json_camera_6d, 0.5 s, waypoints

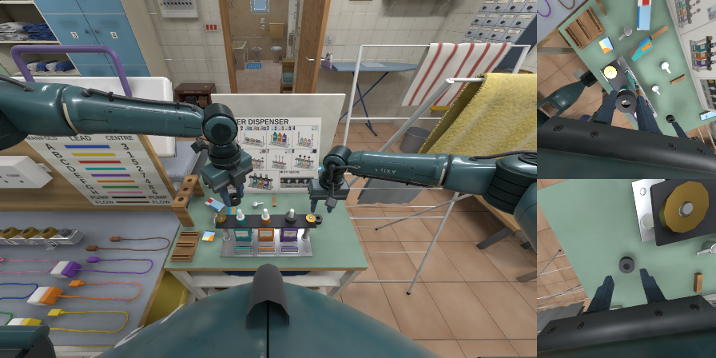R 180 101 612, 0 72 69, -100 -1 0, 46. L -94 49 479, 0 73 68, 70 -48 52, 33. Base. Head 0 44. Camera 565, 0 -72 -69
{"right": {"position": [0.180, 0.101, 0.612], "rotation": [-0.010, 0.690, -0.724, -1.000, -0.010, 0.004], "gripper": 0.046}, "left": {"position": [-0.094, 0.049, 0.479], "rotation": [-0.712, -0.483, 0.510, 0.702, -0.485, 0.521], "gripper": 0.033}, "base": [0.000, 0.000, 0.000], "head": [-0.002, 0.760]}

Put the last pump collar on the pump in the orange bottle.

{"right": {"position": [0.179, 0.126, 0.631], "rotation": [-0.012, 0.690, -0.724, -1.000, -0.011, 0.006], "gripper": 0.046}, "left": {"position": [-0.083, 0.066, 0.478], "rotation": [-0.712, -0.483, 0.510, 0.702, -0.484, 0.522], "gripper": 0.024}, "base": [0.000, 0.000, 0.000], "head": [-0.003, 0.760]}
